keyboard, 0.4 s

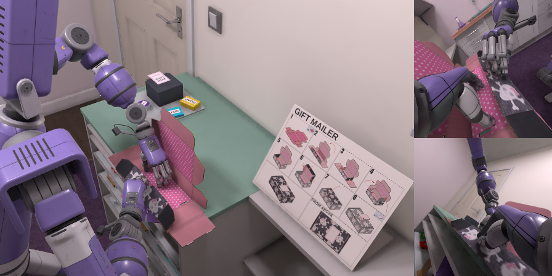R -221 981 936, 5 61 79, 3 -79 61, 0, tips 15 41 124, 21 51 126, 4 49 125, -12 48 120. L -175 1001 1007, -2 100 -3, -62 2 79, 74, tips 15 -2 124, 21 -92 126, 4 -92 125, -13 -92 121. Base. Camera 1817, 0 64 77, 100 -1 0

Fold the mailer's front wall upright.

R> d2 f10 w1 L> z3
